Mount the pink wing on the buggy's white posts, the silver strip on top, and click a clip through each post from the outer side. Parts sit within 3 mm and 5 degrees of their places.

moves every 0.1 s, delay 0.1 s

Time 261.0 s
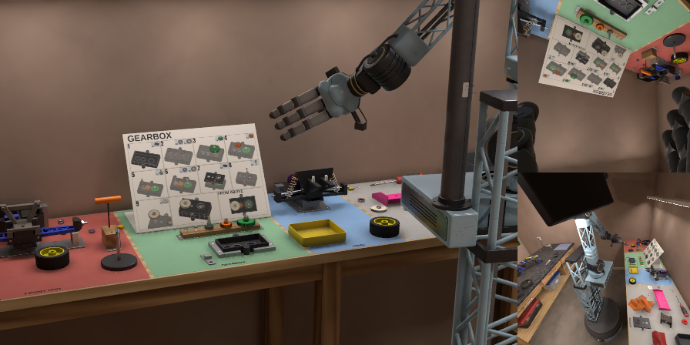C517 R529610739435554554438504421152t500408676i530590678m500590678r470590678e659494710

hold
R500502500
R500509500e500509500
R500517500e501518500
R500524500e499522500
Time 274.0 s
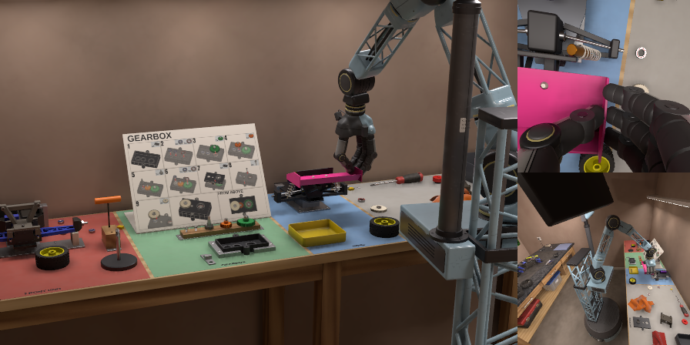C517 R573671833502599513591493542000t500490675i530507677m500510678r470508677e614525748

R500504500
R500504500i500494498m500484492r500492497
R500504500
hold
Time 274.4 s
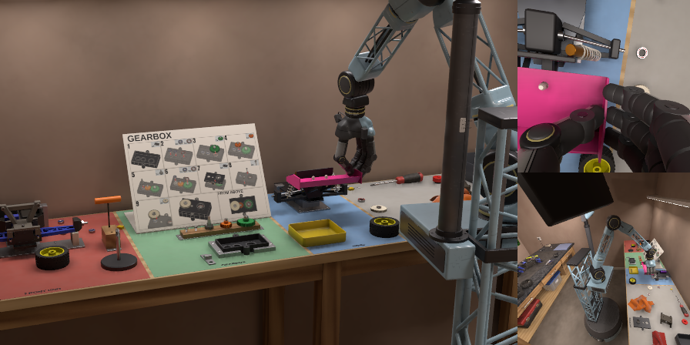C517 R573673833502599513591493542000t500490675i530507677m500510678r470508677e613526749

R500501500
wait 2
R500500500
hold
Rt500517491i500496499m500487494r500494498
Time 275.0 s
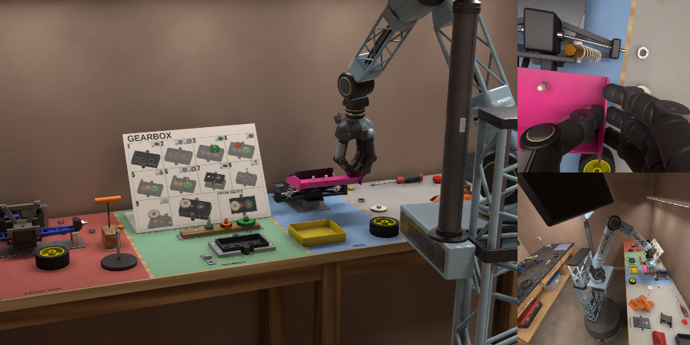C517 R573673833502599513591493542000t500490675i530507677m500510678r470508677e612526749

Rt500506497i500499499m500496498r500498499
Rt500499500i500501500m500501500r500501500
hold
Rt500499500m500501500r500501500
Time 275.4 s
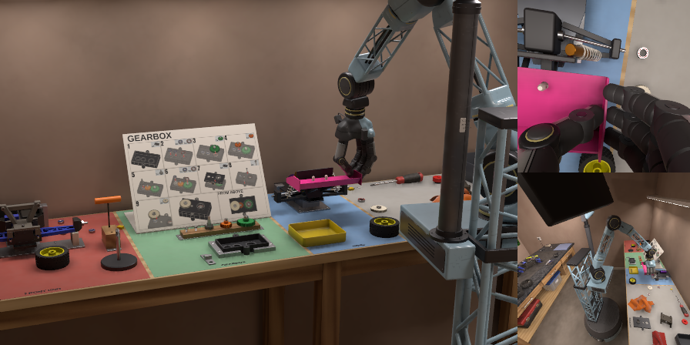C517 R573673833502599513591493542001t500488676i530508676m500512678r470510677e612526749

Ri500502501
Rt500497500i500504501m500503500r500503500
Rt500492500i500510501m500506500r500507500
Rt500489500i500515501m500509500r500510501
Rt500491500i500511501m500506500
Rt500495500i500505501
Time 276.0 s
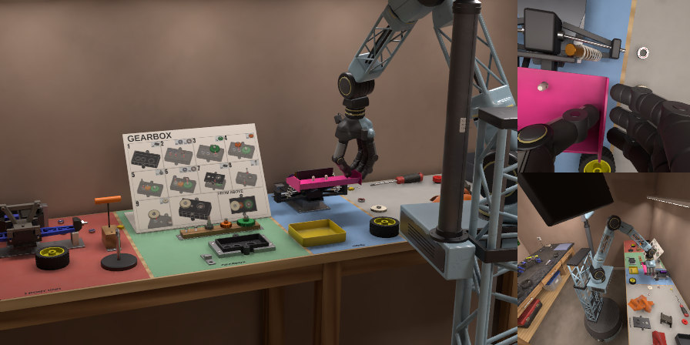C517 R573673833502599513591493542017t500479676i530521678m500520678r470519678e613526749

hold
R501498500
R501489500
R500478500
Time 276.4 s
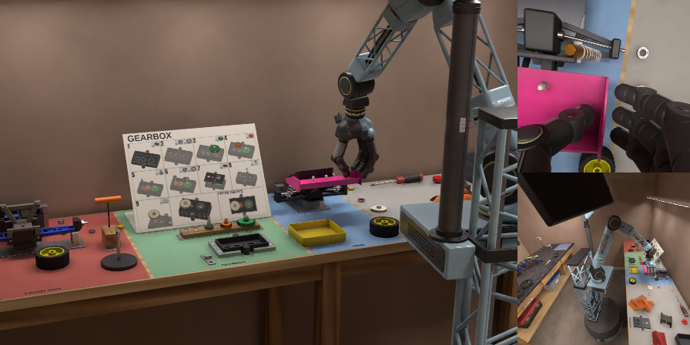C517 R573672833502599513591493542020t500477676i530521678m500520678r470520678e614526749

R500470500
R500467500
R501469500
R501474500
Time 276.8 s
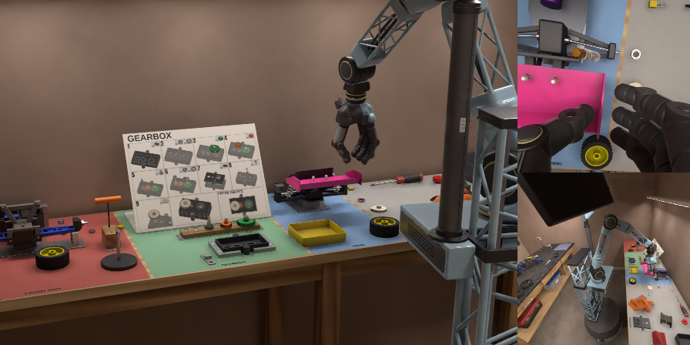C517 R573660833502599513591493542020t500477676i530521678m500520678r470520678e618523744

R501486500
hold
hold
hold
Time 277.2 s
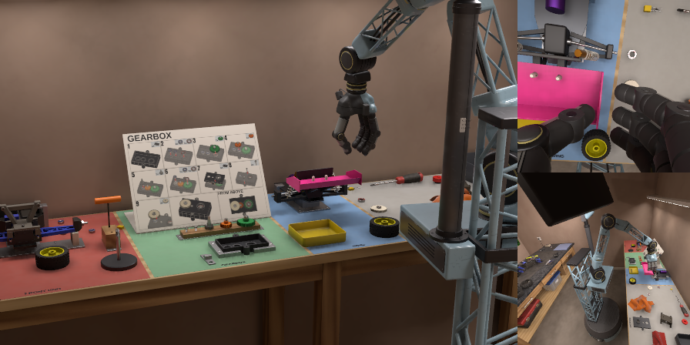C517 R573655833502599513591493542020t500477676i530521678m500520678r470520678e621521742

hold
Rt500496501i500505501m500504501r500506502
Rt500480506i500521504m500520505r500521505
Rt500460507i500570499m500543505r500570499
Rt500442502i500582489m500560500r500582488
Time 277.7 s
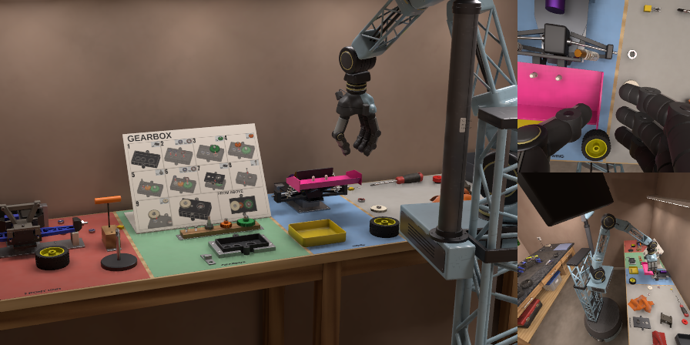C517 R573655833502599513591493542039t500468679i530533681m500531681r470532682e621521742

Rt500448496i500572480m500549496r500571481
Ri500537482m500532494
Rt500480494i500516490r500517489
Rt500489496i500513490r500514489
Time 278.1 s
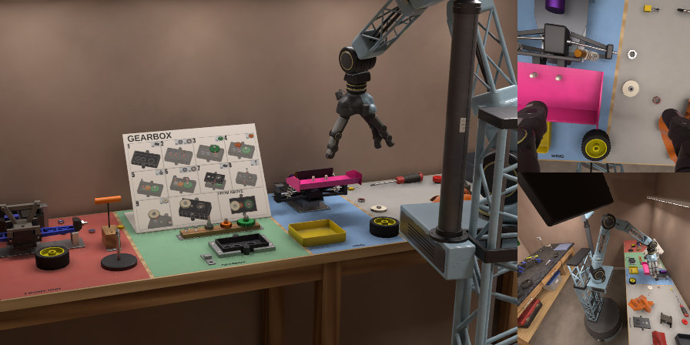C517 R573655833502599513591493542149t500415679i530613666m500587679r470612667e621521742

Rt500494498i500509493
R493501494501498500500t500501499i500508494m500497500
R482502484501495501500t500507500m500494500
R470504472503490504500t500510499m500491499
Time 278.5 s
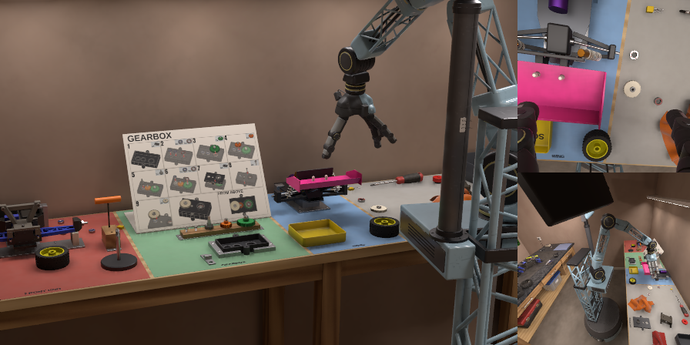C517 R571655832501599514590493544152t500409677i530624657m500588679r470624658e621521741

R460507463506486508500t500510499m500490499
R455509456508482511500t500509499m500490499
R452509454508479512500t500508500m500490500
R451509455507477509500t500507500m500490500
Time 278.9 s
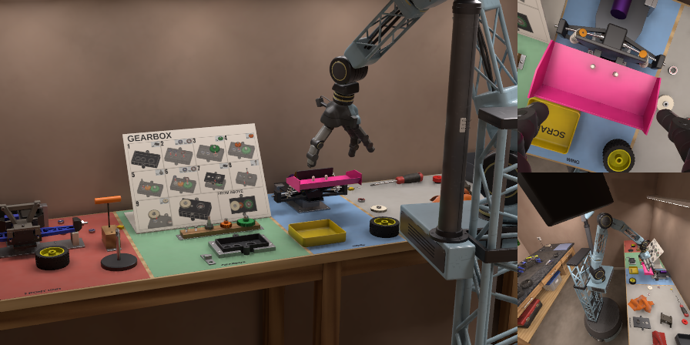C517 R553658816486597521578498562131t500421676i530625657m500575678r470624657e624519735

R451510456505477504500t500507500m500489500
R450511455503476500500t500507500m500488500
R450512455503475498500t500507500m500488500
R450511456503475498500t500507499m500488500
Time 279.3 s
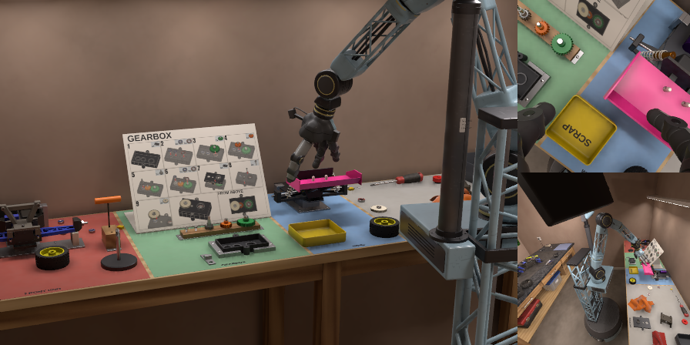C517 R529663794475595520548494588107t500430676i530625657m500560678r470624657e618520732

R450512456504475499500t500508499m500489500
R450513457504475499500t500508500m500489499
R451514457504475499500t500509500m500488493
R451516457504476499500t500509500m500488488
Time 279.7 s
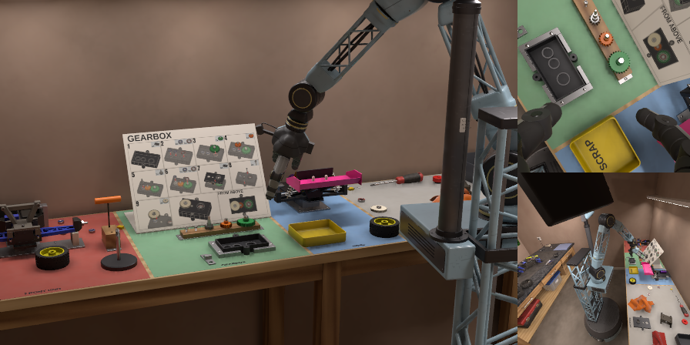C517 R510668778471594516517488598088t500437676i530625657m500549677r470624657e609523732

R451517457504476499500t500510500m500489485
R450518457503477496500t500510500m500490488
R450519458501479490500t500509497m500490493
R453521462499481486500t500510492m500490497e449533501
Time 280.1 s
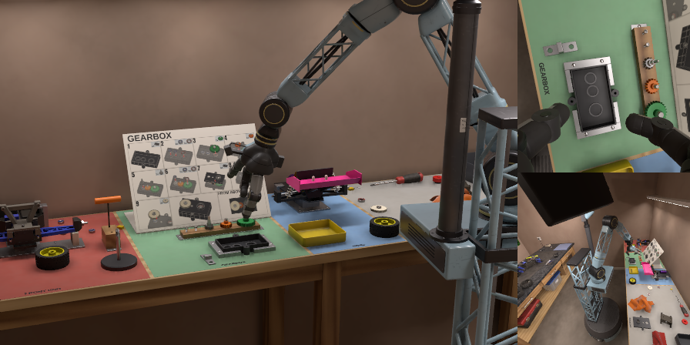C517 R488676759472595511482483597063t500447676i530625657m500534661r470624657e594530733

R459522467498484484500t500511487m500490499e447536495
R465522471498487485500t500511484m500495500e449538491
R470523475499490488500t500511488m500495500
R477525480499493492500t500509493
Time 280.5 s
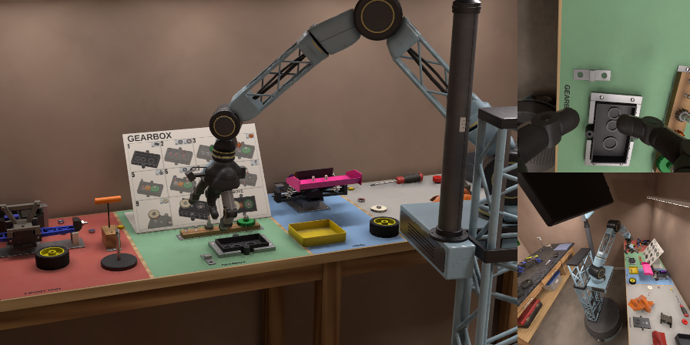C517 R472685745493600504457493590039t500462662i530625657m500524660r470624657e572546731

R486522487t500508498
R493517493500499500500t500506500
R497509497t500505501
R499504499t500506501
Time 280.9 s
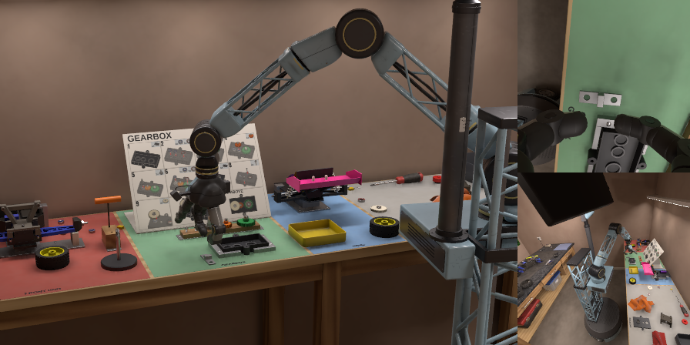C517 R466694740498600504453496588027t500471657i530625657m500521660r470624657e561557730

hold
Rt500499500
Rt500502499i500499501m500494498r500498502
Rt500501500i500500499m500499500r500501500
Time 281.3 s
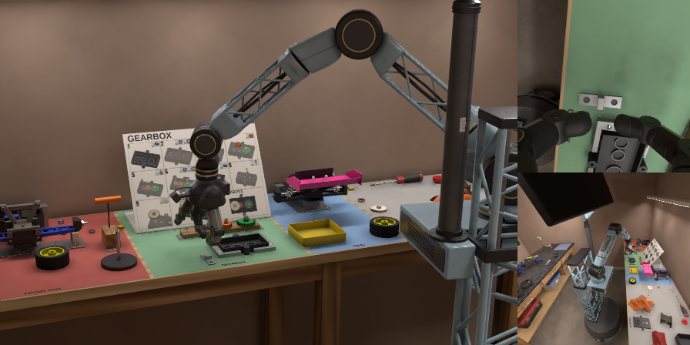C517 R466695740498600504453496588024t500474658i530625657m500521660r470624657e561557730

R500502500t500502499i500499500m500498499
R501511500500497500500t500502500i500501499m500502501
R501519500500495500500i500505496m500502501
R501522500500496500500i500505496
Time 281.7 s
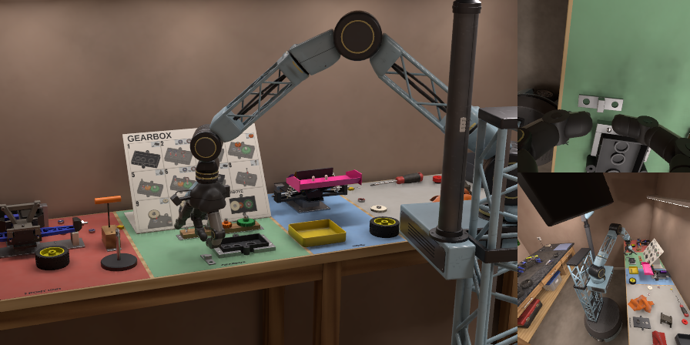C517 R466698740498600504450496587020t500476657i530621660m500519659r470624658e560557730

R500519500
R501515500
R501509501
R501504500
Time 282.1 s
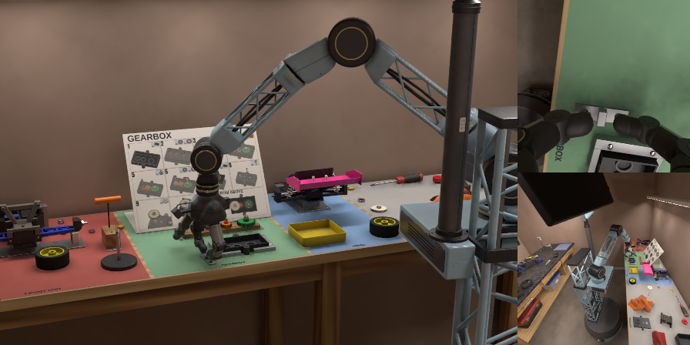C517 R466705740498600504448496585021t500476658i530624658m500521660r470624658e557562731

hold
R500500500
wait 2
Ri500501499
Rt500504500m500496500
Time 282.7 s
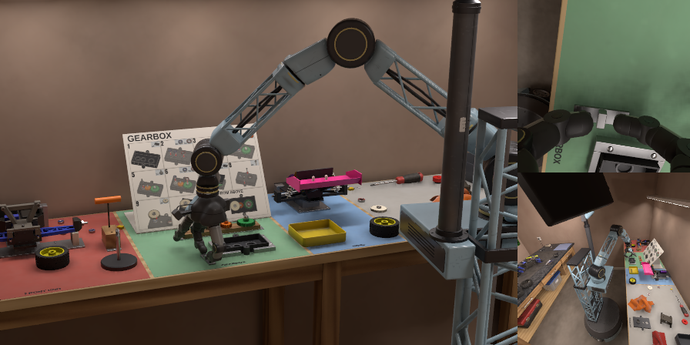C517 R466706740498600504448496586021t500476658i530623658m500521660r470624658e556562731

Rt500505500m500495500
Rm500495500
Rt500504500m500495500
Rt500503500m500495500
Rt500503500m500495500
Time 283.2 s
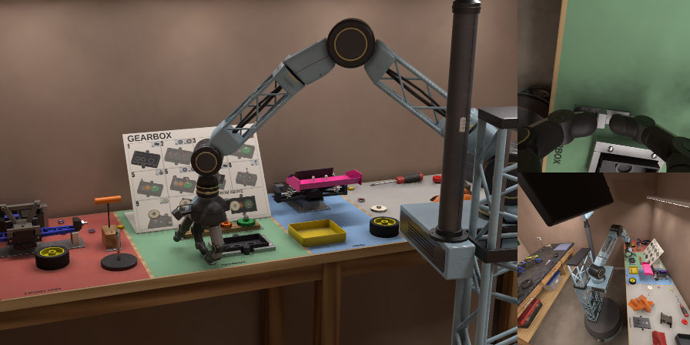C517 R466706740498600504448496586011t500481658i530623659m500516660r470624658e556562731

Rt500504500m500495500
Rt500504500m500495500
Rt500500499m500499500
Rt500501498i500501499m500496497r500499500
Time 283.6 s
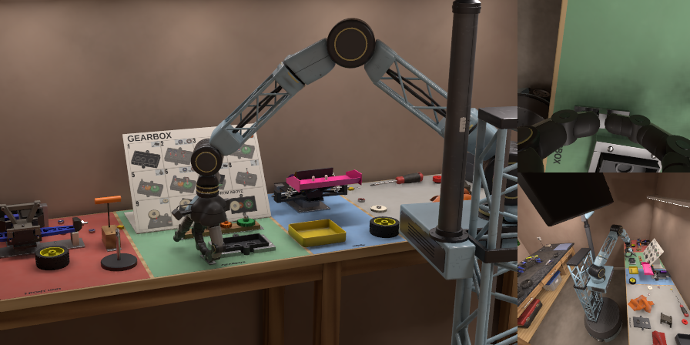C517 R466706740498600504448496586004t500484658i530623659m500511661r470624658e556562731

Rt500502498i500498502m500495496r500496503
Rt500503499i500496503m500495497r500495504
Rt500503499i500495504r500497502
Rr500499500
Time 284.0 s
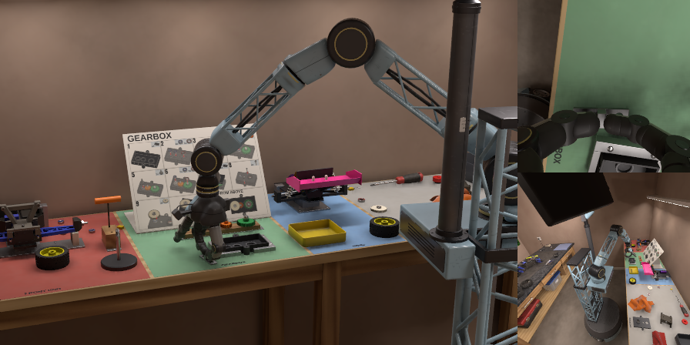C517 R466706740498600504448496586003t500484657i530620661m500510659r470616664e556562731

Ri500499500
hold
Rr500503498
Ri500502498r500502498
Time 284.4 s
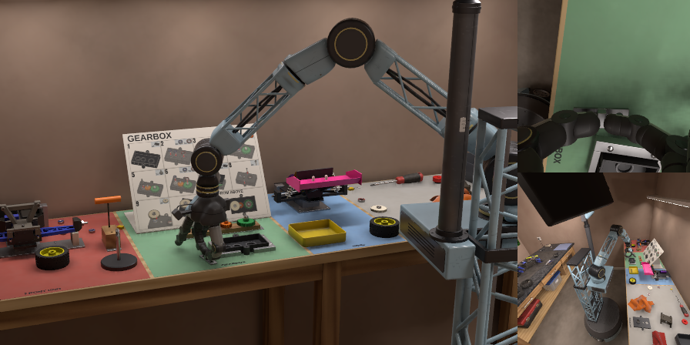C517 R466706740498600504448496586003t500484658i530611668m500510659r470610669e556562731

Ri500502498
Ri500502498r500502499
Ri500502499r500505496
Ri500502499r500505496
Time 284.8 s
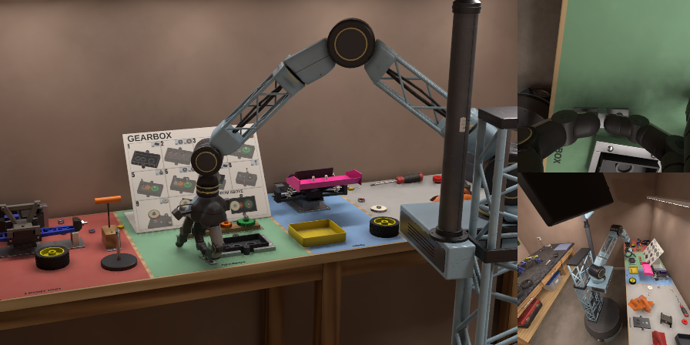C517 R466706740498600504448496586003t500484658i530607671m500510659r470612667e556562731

Rr500505496
hold
hold
hold
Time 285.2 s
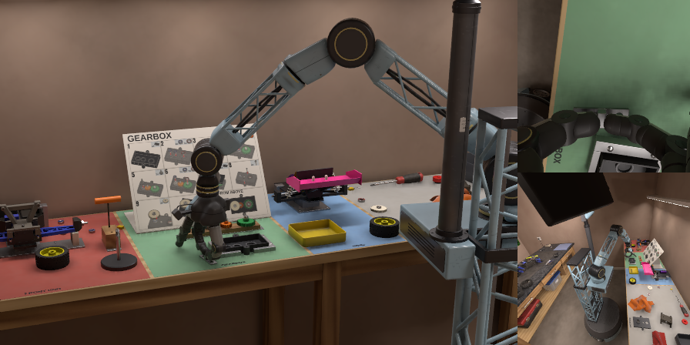C517 R466706740498600504448496586003t500484658i530609670m500510659r470618663e556562731

R502485501
R504469502
R511452506500501504500
R519446511501503507500
R524450516501508511500e548456504
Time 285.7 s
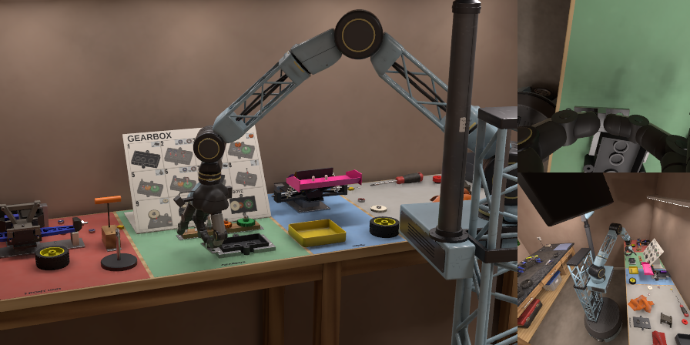C517 R468695741496600504449494586003t500484658i530609670m500510660r470618662e563554731

R527461518501512514500
R531467522500515515500
R538467526499519515500
R545469533498523512500
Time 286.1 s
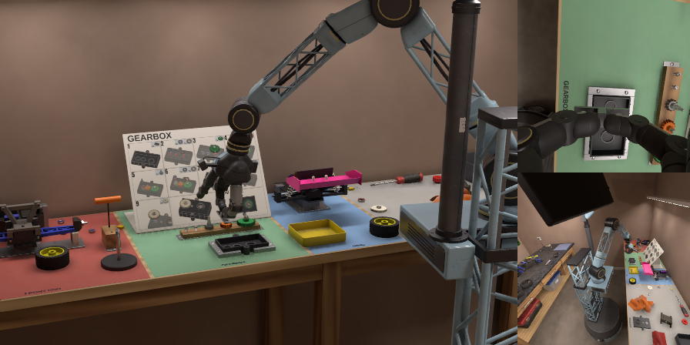C517 R479676749477597508466485593003t500484658i530609670m500510660r470618662e584536730

R547475539496526507500
R546481541494528503500
R546486544493529502500
R546489545493530502500
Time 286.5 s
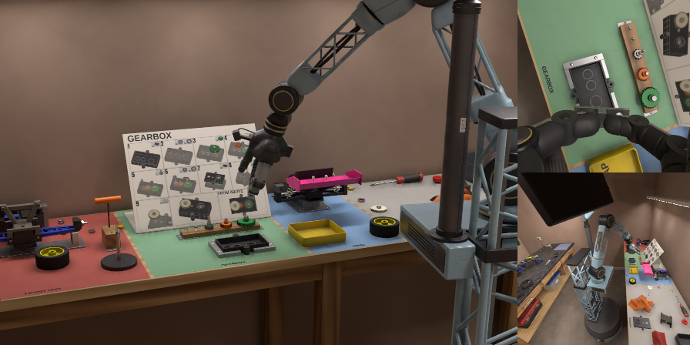C517 R498665765468594513504487599003t500484658i530609670m500510660r470618662e604525728

R545492547493530501500
R543496548494530501500
R542499550495530502500
R541501551495529501500
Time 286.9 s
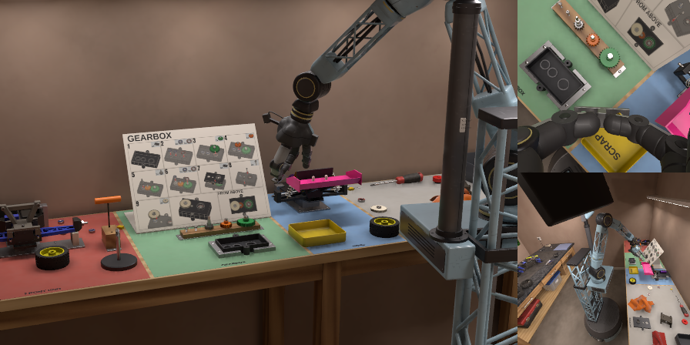C517 R518661785472594517547498588003t500484658i530609670m500510660r470618662e615521729

R539503553492528496500
R535505554490526490500
R531508553489524486500
R527510549489521485500
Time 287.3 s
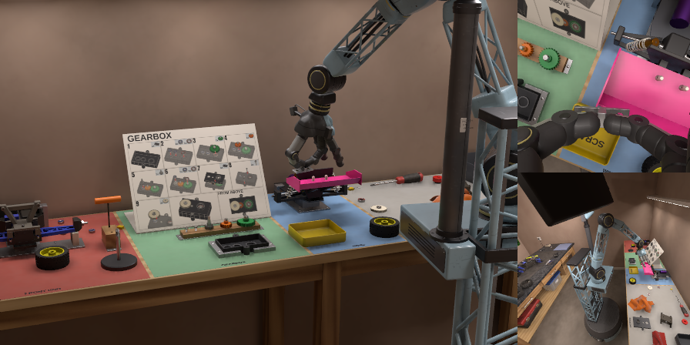C517 R535662807483597516579504561003t500484658i530609670m500510660r470618662e613522735

R523511542491516488500
R518511534494511492500
R513510522497507496500
R508509514
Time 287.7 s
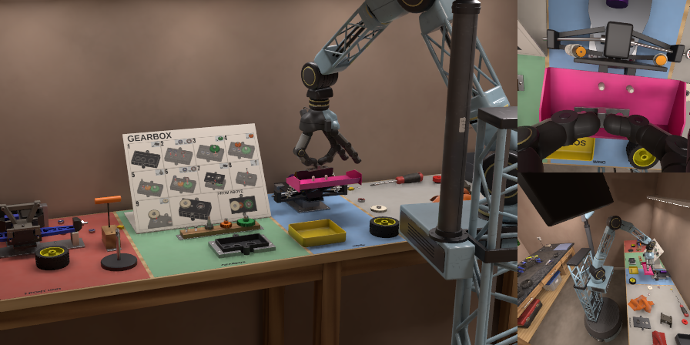C517 R546667825502600504592496539003t500484658i530609670m500510660r470618662e601530747

R504506507500501499500
R502502503
R500500501501500500500
hold
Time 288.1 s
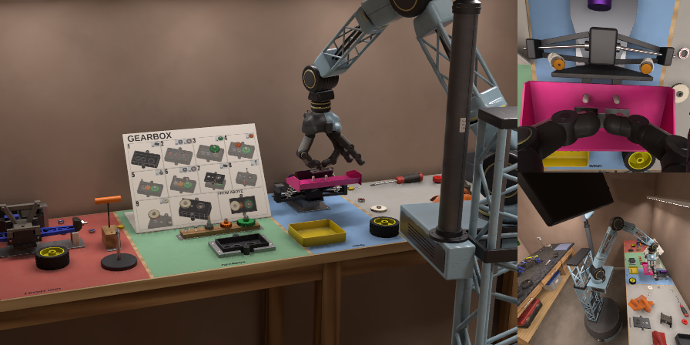C517 R548670829504600502593495536003t500484658i530609670m500510660r470618662e599532750

hold
R499504503
R498509506
R498511506
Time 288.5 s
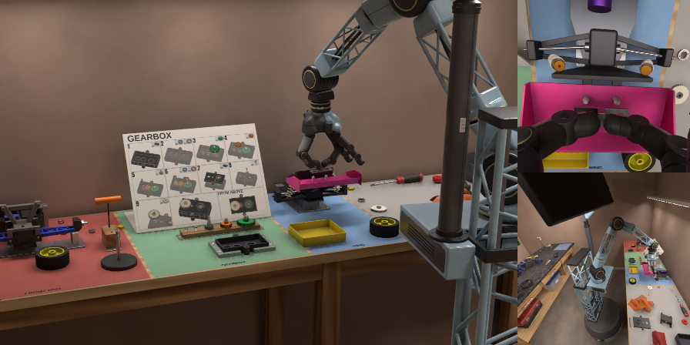C517 R548670829504600503593495536003t500484658i530609670m500510660r470618662e598533750

R499509503
R500506500
R500504500
R500504500
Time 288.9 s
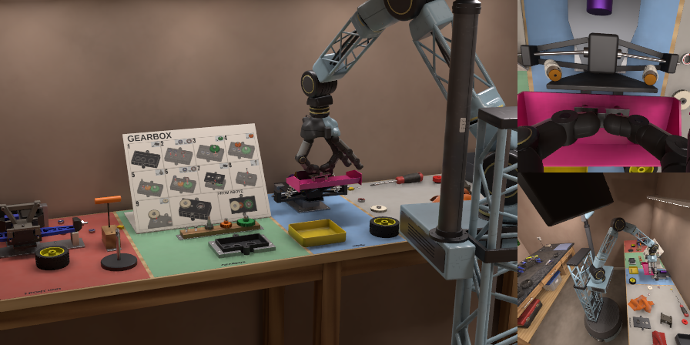C517 R548674831504600503593495536003t500484658i530609670m500510660r470618662e596535752

R500504500
R501504500
R501503500
R500502500
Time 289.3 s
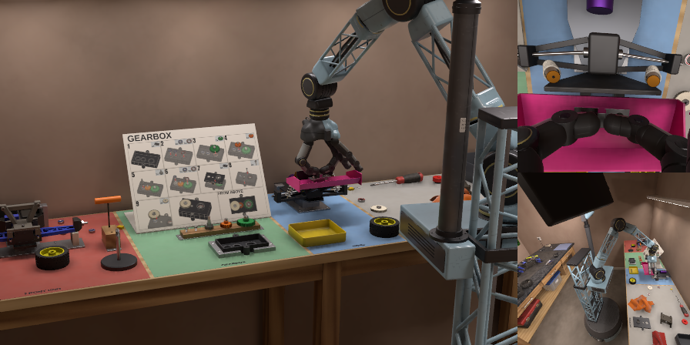C517 R547676831504600503593495536003t500484658i530609670m500510660r470618662e595535753

R500501500
hold
hold
Rt500502499i500502499m500497498r500504497
